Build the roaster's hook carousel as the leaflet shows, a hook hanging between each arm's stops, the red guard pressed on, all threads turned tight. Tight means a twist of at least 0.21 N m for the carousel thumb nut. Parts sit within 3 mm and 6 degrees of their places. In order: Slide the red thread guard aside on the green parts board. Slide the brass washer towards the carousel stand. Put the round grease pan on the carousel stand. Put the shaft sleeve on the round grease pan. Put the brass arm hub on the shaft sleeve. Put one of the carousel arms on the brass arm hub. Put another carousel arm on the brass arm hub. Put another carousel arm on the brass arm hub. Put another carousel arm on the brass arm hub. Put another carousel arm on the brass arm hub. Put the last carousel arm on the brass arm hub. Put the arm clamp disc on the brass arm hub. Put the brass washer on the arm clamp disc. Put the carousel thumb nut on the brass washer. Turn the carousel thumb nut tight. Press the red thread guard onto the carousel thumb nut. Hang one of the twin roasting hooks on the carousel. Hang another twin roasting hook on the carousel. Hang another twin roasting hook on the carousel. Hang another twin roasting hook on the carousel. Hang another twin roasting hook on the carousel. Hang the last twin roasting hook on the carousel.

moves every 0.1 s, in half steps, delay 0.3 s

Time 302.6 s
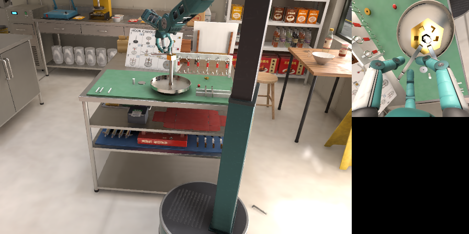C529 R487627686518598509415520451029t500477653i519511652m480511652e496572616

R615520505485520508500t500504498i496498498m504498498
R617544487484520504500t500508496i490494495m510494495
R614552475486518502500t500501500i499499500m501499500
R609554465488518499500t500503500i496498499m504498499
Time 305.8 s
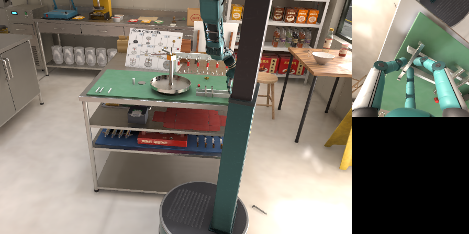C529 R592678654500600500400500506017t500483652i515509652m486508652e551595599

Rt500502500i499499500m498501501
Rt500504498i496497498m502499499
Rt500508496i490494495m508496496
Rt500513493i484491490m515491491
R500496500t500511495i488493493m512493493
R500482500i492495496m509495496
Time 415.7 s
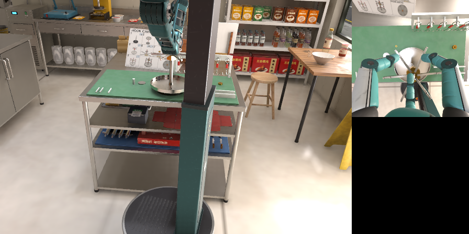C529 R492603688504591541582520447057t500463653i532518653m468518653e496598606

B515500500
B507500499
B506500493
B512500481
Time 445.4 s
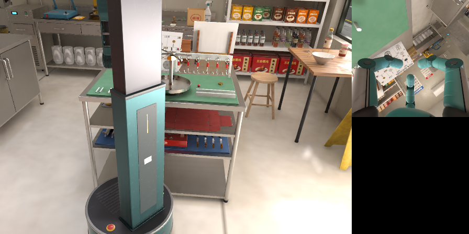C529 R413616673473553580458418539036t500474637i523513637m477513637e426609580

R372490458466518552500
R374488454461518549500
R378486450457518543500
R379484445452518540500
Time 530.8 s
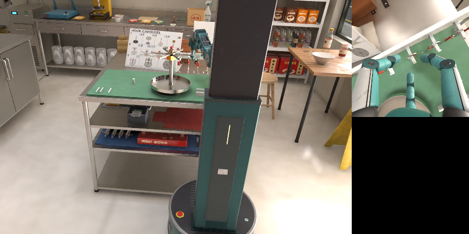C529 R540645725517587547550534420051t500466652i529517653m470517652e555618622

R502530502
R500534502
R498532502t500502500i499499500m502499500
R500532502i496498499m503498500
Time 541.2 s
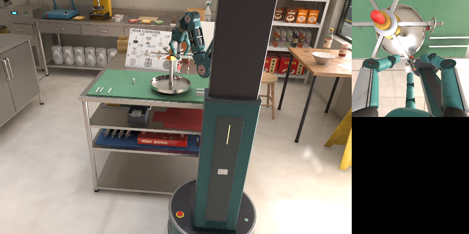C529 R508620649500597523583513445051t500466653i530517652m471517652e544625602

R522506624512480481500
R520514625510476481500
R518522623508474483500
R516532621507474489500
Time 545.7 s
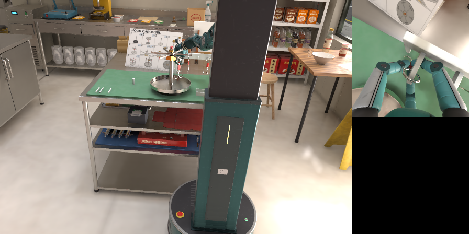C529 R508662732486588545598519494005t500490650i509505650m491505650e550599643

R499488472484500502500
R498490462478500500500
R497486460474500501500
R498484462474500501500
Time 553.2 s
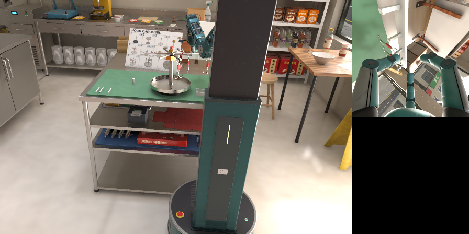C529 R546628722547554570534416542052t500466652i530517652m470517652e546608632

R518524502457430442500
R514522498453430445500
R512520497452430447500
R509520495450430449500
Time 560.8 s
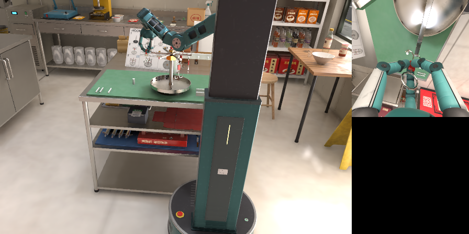C529 R459626677488598516457510410004t500490650i509505650m491505650e509595617

R528502499i489498495m511496494
Ri489498495m511496494
Ri489498495m511496494
Ri489498495m512496494
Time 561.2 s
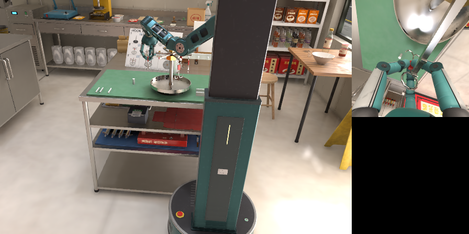C529 R461637676490599510478508403004t500490650i509505650m491505650e514601616

Ri489498495m512496494
Ri489498495m512496494
R508500499i489498494m512496493
R520500498500502498500i489498494m512496493
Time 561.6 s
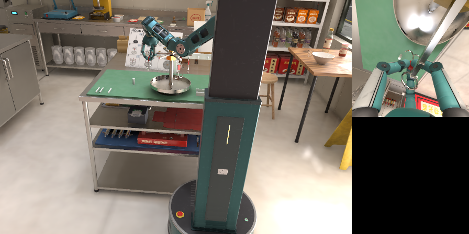C529 R462637676490599510478508403004t500490650i509505650m491505650e515602616

R532502496i489498494m512496493
R534500498i489498494m512496493
R530502499500496500500i489498494m512496493
R518506500500484500500i489498494m512497493
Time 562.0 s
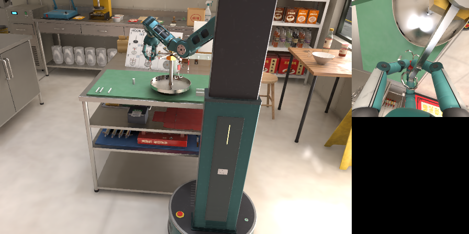C529 R465637675491599510477508403004t500490650i509505650m491505650e515603615

R508508501500480498500i489498495m512497494
R500504502500488500500t500503498i489498495m512497494
Ri489498494m512497493
Ri489498494m512497493
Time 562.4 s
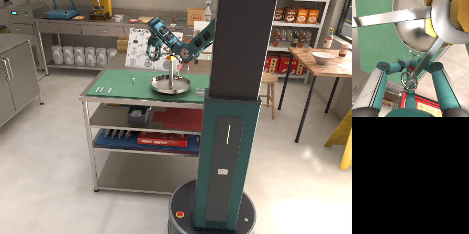C529 R470638675490599510484508402004t500490650i509505650m491505650e520607614

Ri489498494m512497493
R502498500500498500500i489498495m512497494
R502500500498496498500i489498495m512497494
R500502500498496498500i489498495m512497494
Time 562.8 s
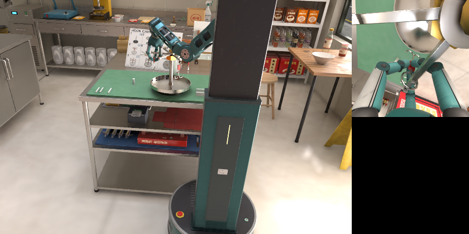C529 R470638675490599509487508401004t500490650i509505650m491505650e521608614

R500506500i489498495m512497494
R500508500i489498495m512497494
Ri489498494m512497493
Rt500502499i494499497m507498497
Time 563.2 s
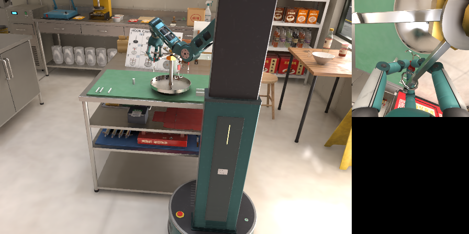C529 R470638675491599508489507401004t500490650i509505650m491505650e521608615

Rt500501500i499500500m501500500
R500502500t500499500i501500500m499500500
Rt500498500i501501500m499501500
Rt500497500i502501500m498501500
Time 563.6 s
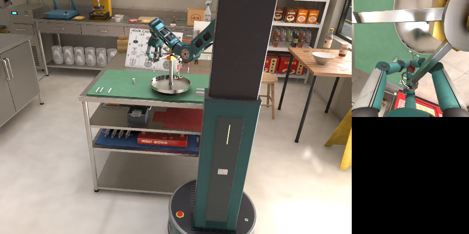C529 R470639675491599508489507401004t500490650i509505650m491505650e521608615

Rt500497500i502501500m498501500
Rt500491501i508505501m492505501
Rt500485501i513508501m487508501
Rt500482502i516509502m484509502
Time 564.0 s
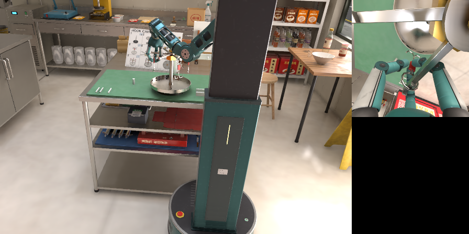C529 R470640675491599508489507401009t500487650i511506650m489506651e521608615

hold
hold
Ri503502500
Rt500499500
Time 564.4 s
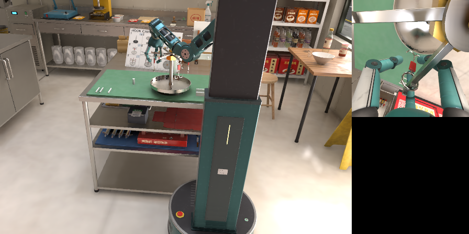C529 R470640675491599508489507401042t500470652i525514652m475514652e521608615

hold
R500494496
R501484490
R501468488
R499448492
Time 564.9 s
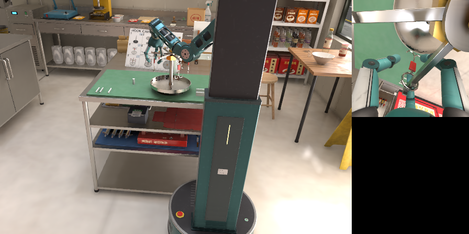C529 R470639675491599508489507401051t500466652i530517652m471517653e521608615

R498432496
R500424500
R504434504499510506500
R512458513495530523500
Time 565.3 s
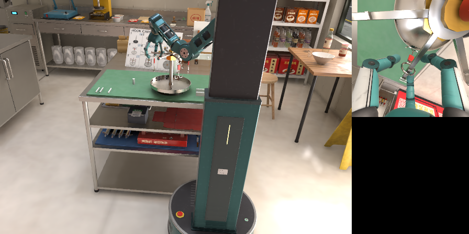C529 R470631673491599508489507401051t500466652i530517652m471517653e520607615

R523480526492552539500
R539490542492570549500
R550494555492580553500
R559496562494582553500
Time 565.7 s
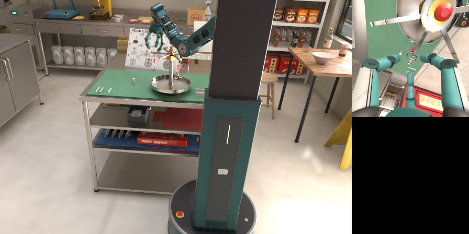C529 R471619675480598509474503404051t500466652i530517652m471517653e517603618

R564498565496584553500
R566500567496584553500
R568500567498584555500
R572500566500584556500
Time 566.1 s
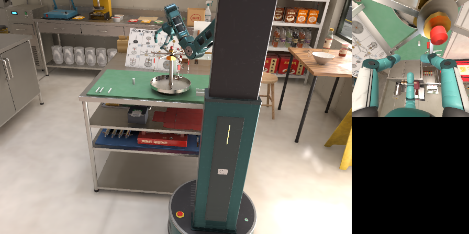C529 R482617687452584525427478435051t500466652i530517652m471517653e527607623

R575502560500584556500
R575506554498584557500
R574512548497582559500
R575516540497582559500
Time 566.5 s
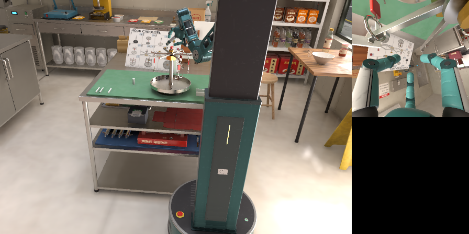C529 R497617703447563558418444487051t500466652i530517652m471517653e538612624

R574518534497580559500
R576522528497580561500
R577526523497580563500
R577526519497580563500
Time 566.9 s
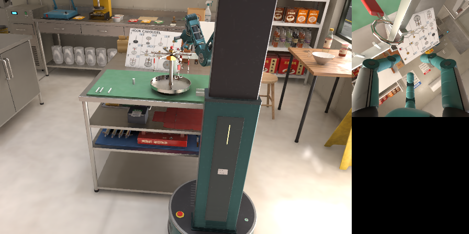C529 R514619713469545584456415529051t500466652i530517652m471517653e546616622

R574526518497578563500
R574526516499578564500
R574526512500576566500
R572524510501576566500
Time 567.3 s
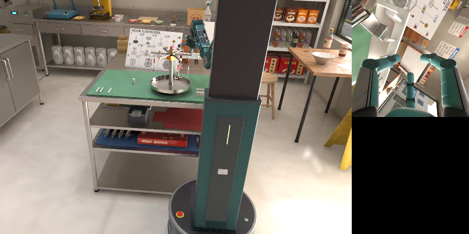C529 R531624718503540592521410538051t500466652i530517652m471517653e552619619

R572524510501574566500
R569524508502572568500
R567522506502572570500
R565522507502572572500
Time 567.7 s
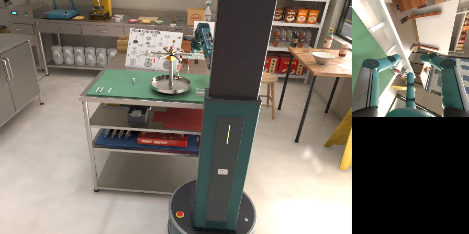C529 R548630721532549581576435509051t500466652i530517652m471517653e556620618

R563520507504570572500
R561520505504566574500
R555520504504562574500
R545520503504558570500
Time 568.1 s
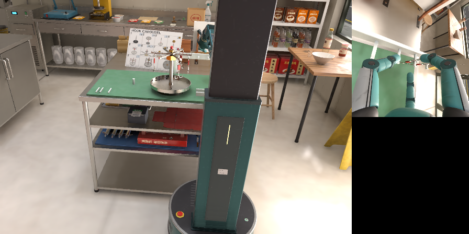C529 R563636722540568561590483461051t500466652i530517652m471517653e562620620

R528522501502544556500
R514530500502526534500
R504530500502512516500
R500516498501504506500
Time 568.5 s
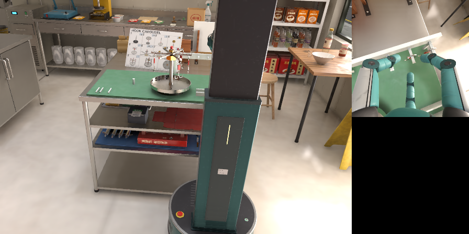C529 R573640722526583549565523427051t500466652i530517652m471517653e568620620

hold
hold
hold
R500514504
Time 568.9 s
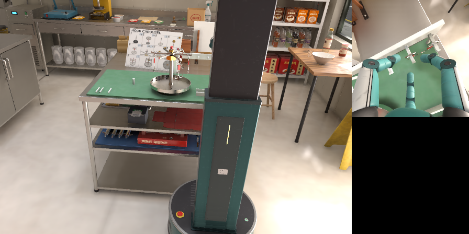C529 R574645722517587547550533420051t500466652i530517652m471517653e569621618

R501530506
R498534504
R498532502t500502500i498499500m501499500
R498532504t500504499i496498499m505497498
R503534506t500502500i499499500m502499500
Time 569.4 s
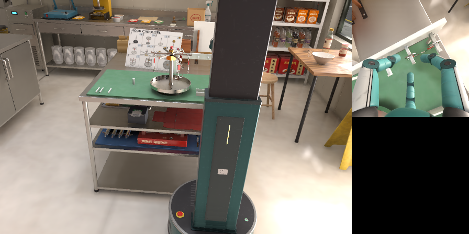C529 R574647723517586547551533420051t500466652i530517652m471517653e570621618

R507532507t500504500i496498500m504498500
R509530509t500506501i495497501m503498501
R511524511t500504500i492495500m504498500
R512518513t500506500i495497500m506497500
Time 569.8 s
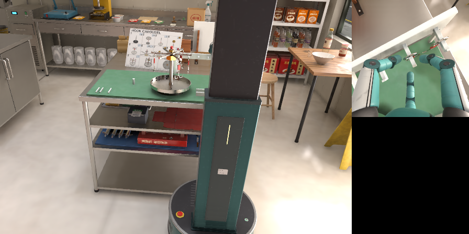C529 R574655724517586547551533420045t500469652i527516652m474515652e569622618

R509510511t500505500i495497500m509495500
R507504507t500505500i496498500m504498500
Rt500505500i496498500m505497500
R502500500t500503500i498499500m501499500
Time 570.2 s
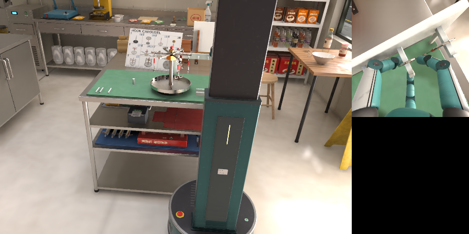C529 R576661726517586547551533420033t500474652i521512652m478513652e570621619

R502500500t500504499i495497498m506497498
Rt500502500i498499500m502499500
Rt500501499i499499499m502499499
Rt500505498i495497497m506497497
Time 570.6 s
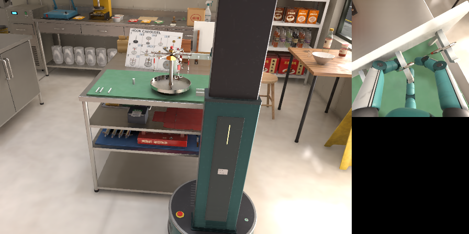C529 R577662727517586547551533420022t500480653i517510652m484509653e571620620

Rt500501500i500500501m499500500
Rt500503499i497498499m503498499
Rt500505498i493496497m507496497
Rt500509496i488493494m512493494
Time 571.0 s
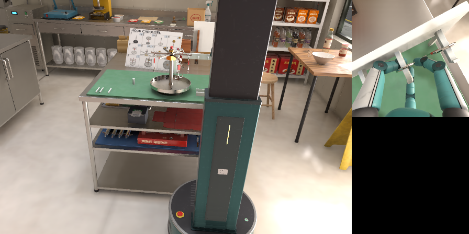C529 R578662727517586547551533420016t500483652i514508651m487508652e571620620

Rt500506497i493496496m508496496
Rt500506498
R500498500
R500488500t500507497
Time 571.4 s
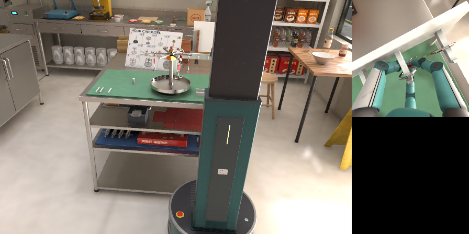C529 R578662727517586547551533420006t500487651i510506650m491505650e571620620

R500478498i495497497m507496496
R500480484494500501500
R499488470484500502500i495496498m507495496
R498490462478500500500m507495496
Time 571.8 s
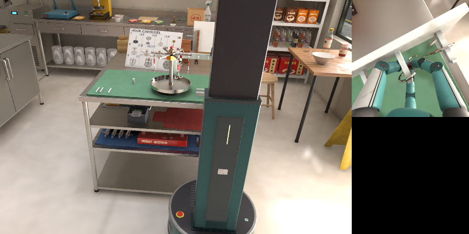C529 R578661727517587547551533420004t500487651i508505649m492505650e571620620

R497486460474500501500t500507496i495496497m507495496
R498482462474500501500
R498482468476500501500m507495495
R498490482486500502500i495496497m507494495
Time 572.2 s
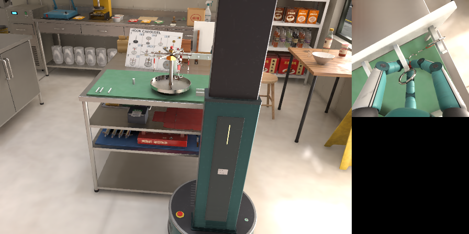C529 R577658723517590541551528418004t500488651i508505649m492505650e571620620

R499496494i495496497m507494495
Ri495496497m507494496
Ri495496497m507494496
R498498500498498498500i496496497m507494495
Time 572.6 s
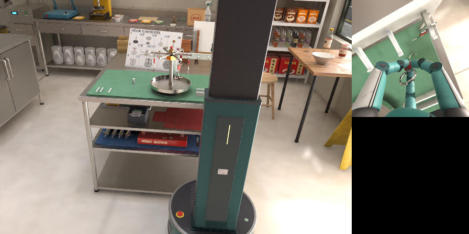C529 R577654715516596524551513415003t500488650i508505649m492504650e571619622

R484486504493486489500i496496497m507494495
R469472508485470478500i496496497m507494495
R451454510476450466500i496496497m506494495
R437440509469434457500i496496497m506494495
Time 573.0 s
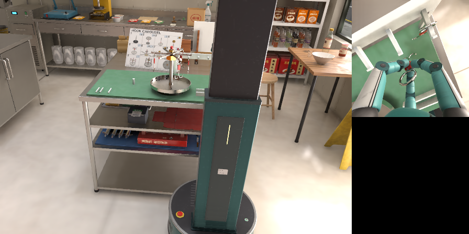C529 R577654714516596523551512415003t500488650i508505649m492504650e571619622

R428432508469426453500i496496497m506494495
R424430509469422455500i496496498m506493496
R421436511471418461500i496496498m506493496
R417448515472412469500i496496498m506493496
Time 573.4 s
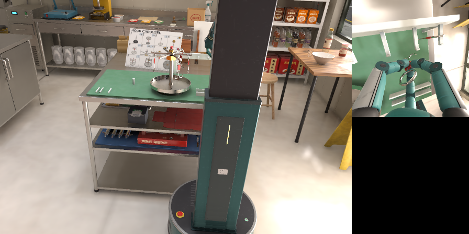C529 R569647716529594517573490432003t500488650i508505649m492504649e565611633

R409466518477408478500i496496497m506493495
R402482523481406488500i496495497m506493495
R398492524485406492500i496495497m506493495
R398494522489404493500t500507496i496496497m506493496
